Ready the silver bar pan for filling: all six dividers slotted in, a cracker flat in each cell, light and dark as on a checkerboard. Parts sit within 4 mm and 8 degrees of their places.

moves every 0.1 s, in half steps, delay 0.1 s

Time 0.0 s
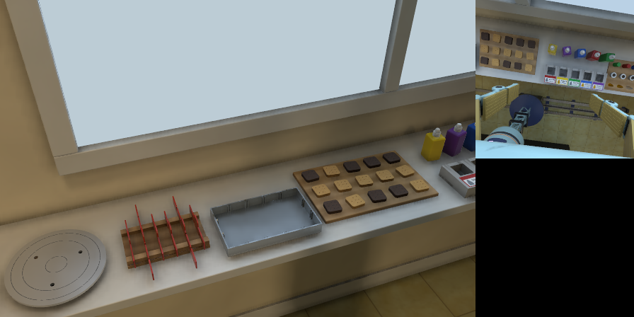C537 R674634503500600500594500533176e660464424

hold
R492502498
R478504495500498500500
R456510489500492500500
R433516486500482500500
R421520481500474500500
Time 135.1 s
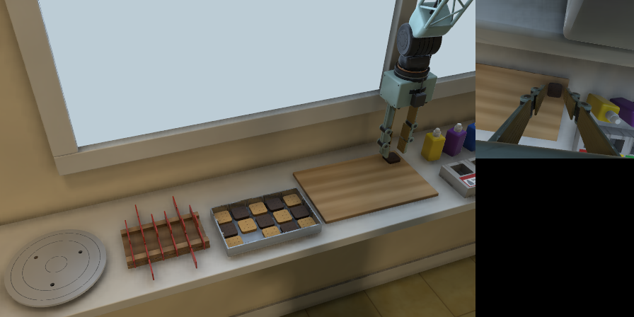C537 R620701533500600500594500534051e629522461

R500520500
R500516500
R500508500
R500502500
R500500500500500500488
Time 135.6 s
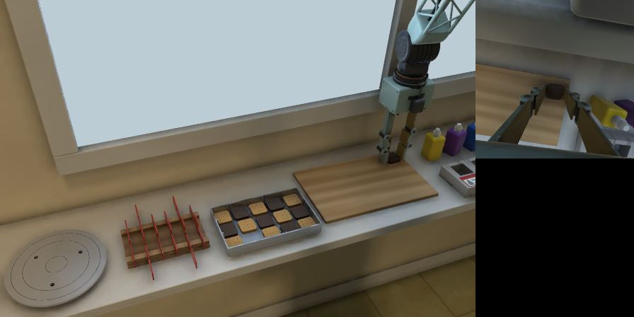C537 R620705532500600500594500534051e629525464

hold
R500500500
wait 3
R500500500500500500497
hold
hold
R500486500
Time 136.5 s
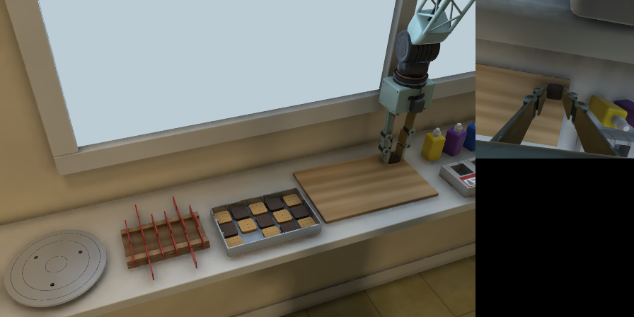C537 R620705532500600500594500534041e629525464

R496470498
R479456484
R460456469
R437466453
R420484442
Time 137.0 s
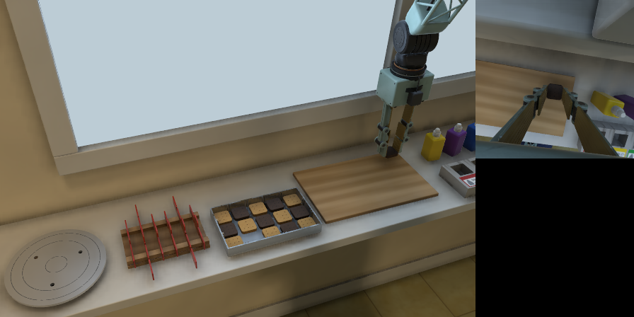C537 R614696528500600501594500534041e627519458

R412496435
R412498431
R413500434
R412500435
R412500435
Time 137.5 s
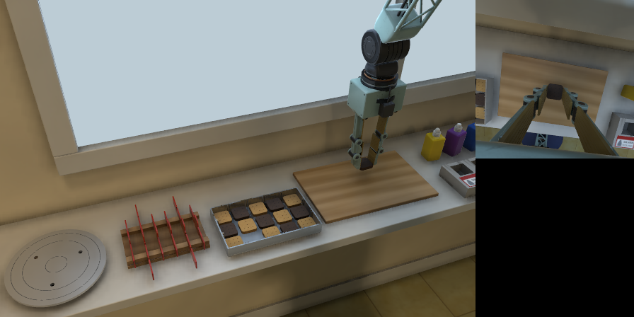C537 R590695510501600501594498534041e612512447

R413500434496502503500
R413502434
R413502434
R412500435
R412500435
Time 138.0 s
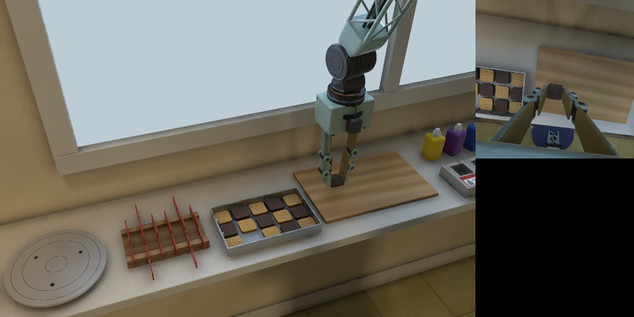C537 R567695492501600501594498533041e596510438

R411500434
R411500434
R413500434
R413502434
R412502435
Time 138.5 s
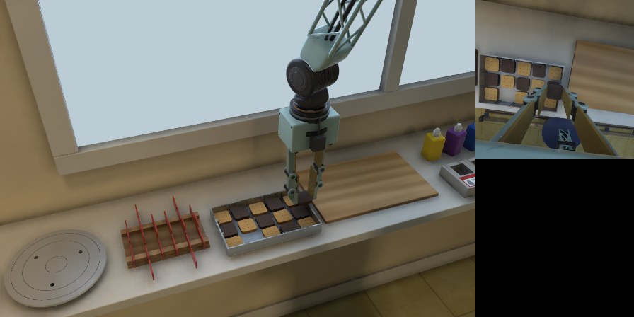C537 R543695474501600501594498533041e580509427

R411502434
R411502434
R414502436
R424506444
R438510454498502504500
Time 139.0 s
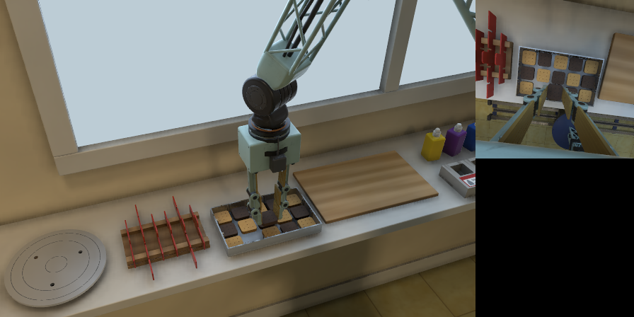C537 R519695456501600501594498533041e566510415

R463516475
R485518490
hold
R500504500
hold
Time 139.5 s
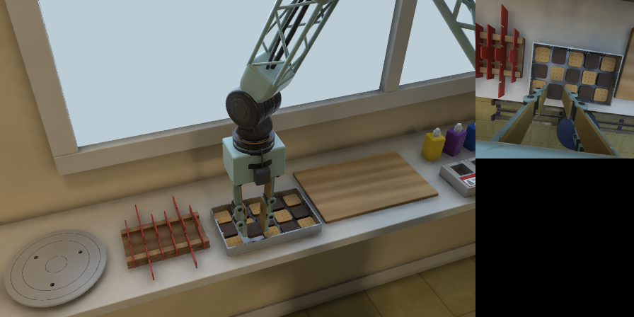C537 R512698451501600501595499532041e559513412

hold
R500508500
R500518500
R500526500
R500526500500498500500
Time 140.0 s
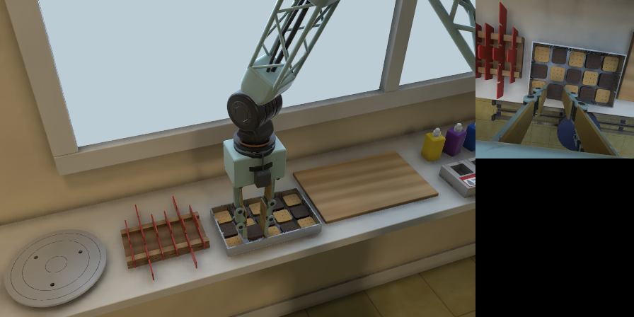C537 R512701451500600500595500532041e558514413

R500522500
R500514500
R500506500
hold
hold
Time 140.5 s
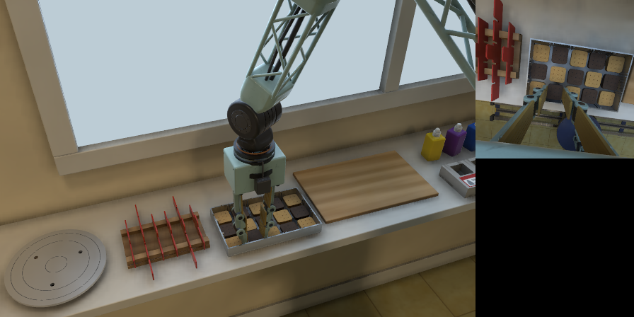C537 R512705451500600500594500533041e556517415

hold
hold
R501498498500500500505
hold
hold
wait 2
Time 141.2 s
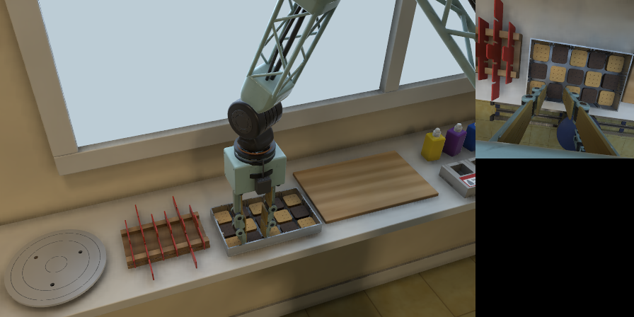C537 R512705451500600500594500533046e556517415

hold
R500486500
R500468500
R497450501
R487446502500500500474
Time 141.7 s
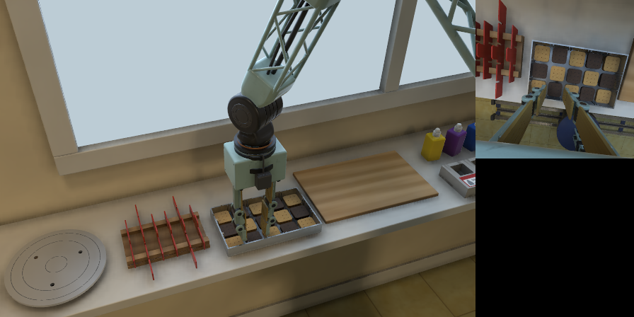C537 R512700451500600500594500533046e558515413

R460454506
R429470509
R404488513
R394496514
R388502516499502502500
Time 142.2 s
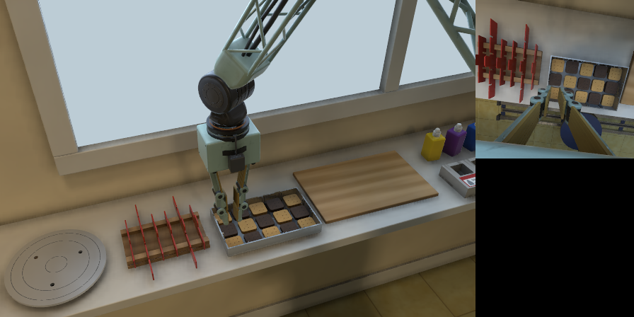C537 R496691453501600500594499533020e556513409

R389504514
R402506512
R417510509
R448512508
R475516504
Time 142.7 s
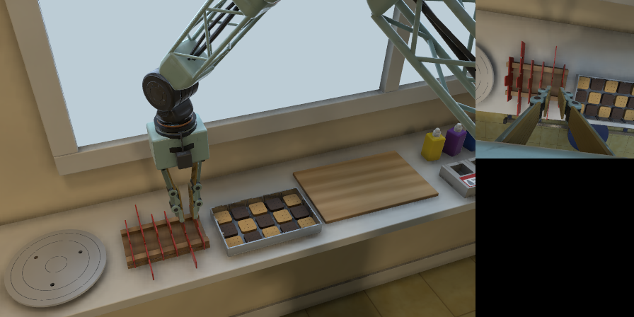C537 R470692456502600499595499532020e542526410

R493510501
R498504499501500503500
hold
hold
R500510500
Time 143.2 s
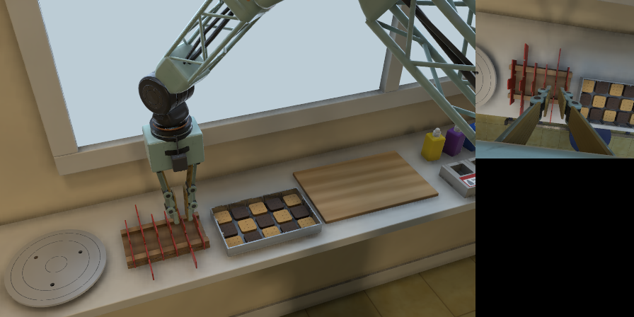C537 R468694457500600500595500532020e540528410

R500522500
R499534502
R499538502
R500532500
R501520498
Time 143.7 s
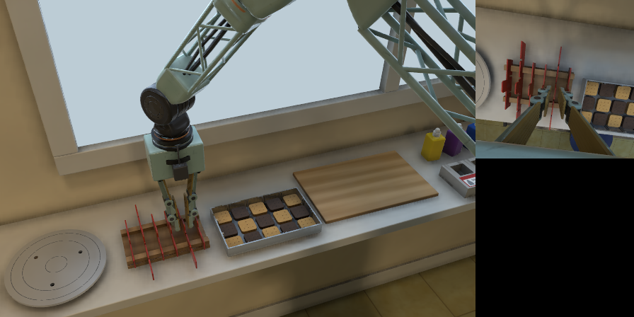C537 R468701457500600499595500532020e537532412

R500506500
hold
hold
R500500500502500501480
hold
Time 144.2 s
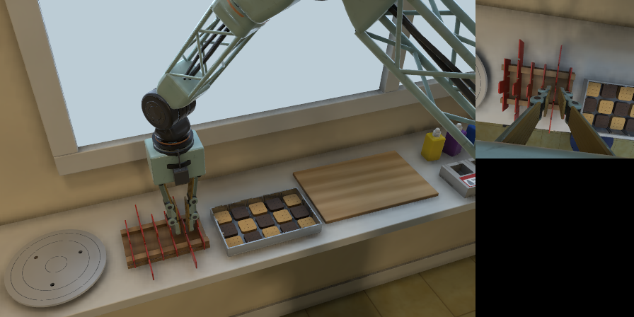C537 R468703457500600500595500532020e536533413

hold
hold
hold
hold
hold
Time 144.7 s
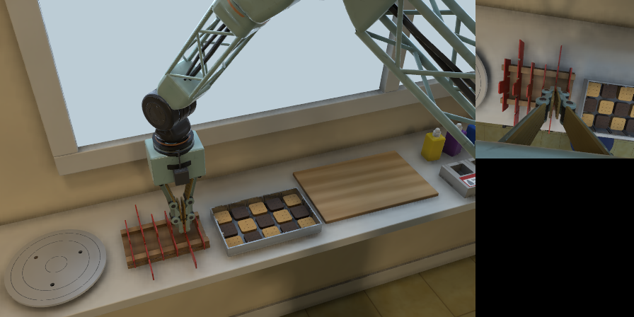C537 R468703457500600500595500532002e537533412

hold
R500490500
R500476500
R500454500
R502438501498498499500
